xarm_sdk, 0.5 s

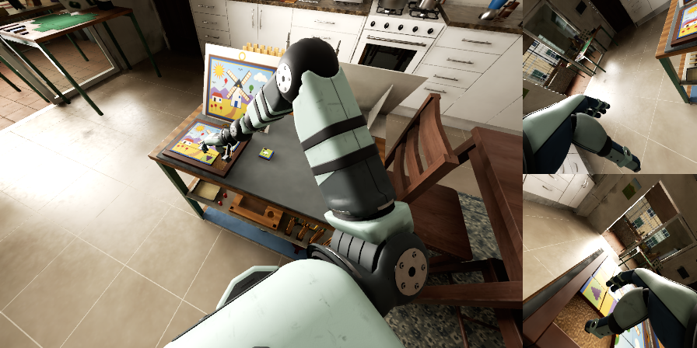R 598 -103 62, 15 12 -98, 79 58 19, 62, tips 13 2 104, 20 76 106, 5 77 106, -8 34 55. L 453 380 260, 0 0 -100, -99 -15 0, 81, tips 13 10 103, 18 -89 104, 3 -89 105, -11 -90 102. Base. Head -30 55. Camera 117 -34 574, 49 -29 -82, -50 -87 0
right.set_servo_cartesian([597.9, -102.7, 61.8, 168.8, -0.5, 126.1])
right.set_gripper_position(655)
right.move_thumb(12.8, 1.7, 104.3)
right.move_index(19.8, 76.0, 105.7)
right.move_middle(5.0, 76.8, 105.8)
right.move_ring(-8.1, 33.7, 55.4)
left.set_servo_cartesian([453.4, 380.1, 260.4, -179.9, 0.2, -81.3])
left.set_gripper_position(850)
left.move_thumb(12.6, 10.3, 103.3)
left.move_index(17.7, -89.0, 104.3)
left.move_middle(3.4, -89.5, 105.3)
left.move_ring(-10.5, -90.1, 102.1)
base.move(0.0, 0.0, 0.0)
head.move(-30.1, 55.0)

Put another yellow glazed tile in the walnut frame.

right.set_servo_cartesian([517.0, -211.3, 70.5, 171.4, -0.6, 125.0])
right.set_gripper_position(650)
right.move_thumb(12.7, 2.2, 104.2)
right.move_index(19.8, 76.2, 105.7)
right.move_middle(4.9, 77.1, 105.8)
right.move_ring(-8.1, 33.9, 55.0)
left.set_servo_cartesian([453.1, 379.6, 260.8, -179.9, 0.2, -81.3])
base.move(0.1, 0.1, 0.0)
